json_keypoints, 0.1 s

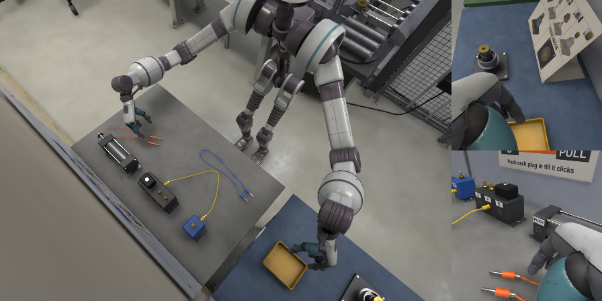R 721 -314 908, -22 46 -86, 90 44 1, 50, tips 22 10 153, 22 105 154, 8 55 92. L 747 648 1147, 45 -31 -84, 14 -90 41, 50, tips 21 -10 153, 21 -106 155, 9 -55 93. Base. Camera 997 446 2110, -35 -26 -90, -67 74 5
{"right": {"points": [747.2, -368.8, 1010.7, 689.4, -329.0, 907.3, 751.8, -298.2, 907.7], "thumb": [21.8, 10.1, 153.1], "index": [21.5, 105.5, 154.4], "middle": [8.5, 54.7, 92.5]}, "left": {"points": [693.1, 685.3, 1248.0, 751.8, 616.6, 1161.7, 741.8, 679.2, 1133.1], "thumb": [21.1, -10.4, 153.0], "index": [20.9, -106.1, 154.6], "middle": [8.6, -54.5, 92.9]}, "base": [0.0, 0.0, 0.000]}

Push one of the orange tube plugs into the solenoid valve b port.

{"right": {"points": [728.0, -347.7, 996.1, 670.2, -307.9, 892.8, 732.5, -277.1, 893.2], "thumb": [21.8, 10.4, 153.1], "index": [20.8, 105.9, 154.4], "middle": [8.4, 54.7, 92.8]}, "left": {"points": [692.3, 685.4, 1248.3, 751.0, 616.6, 1162.1, 741.0, 679.6, 1133.3], "thumb": [21.8, -10.6, 152.8], "index": [20.8, -106.0, 154.6], "middle": [8.7, -54.6, 93.1]}}
